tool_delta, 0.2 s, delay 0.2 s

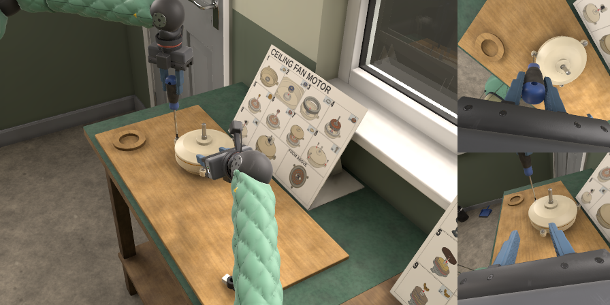R -43 773 1031, -43 41 80, 88 0 48, 52. L -154 707 1251, 0 100 0, 90 0 -43, 32. Base. Camera 936, 0 60 80, 100 0 0

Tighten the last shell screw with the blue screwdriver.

R500500500 L502497501500500598491 B500500500
